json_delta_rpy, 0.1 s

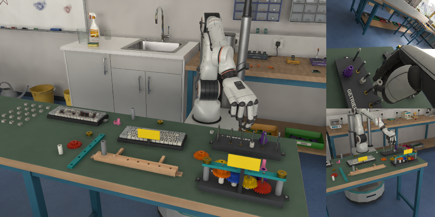R 478 223 971, 2 6 -100, 76 65 6, 5, tips 22 51 176, 34 78 178, 9 77 178, -15 60 80, -31 59 73. Base. Camera 1560 249 1513, -86 -30 -41, -32 95 0

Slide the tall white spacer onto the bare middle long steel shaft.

{"arm": {"position": {"x": 0.2, "y": 0.1, "z": 1.8}, "rotation": {"roll": 0.4, "pitch": 0.4, "yaw": 0.0}, "grip": 0.00, "index": {"index_x": 0.5, "index_y": -1.2, "index_z": -0.1}}}
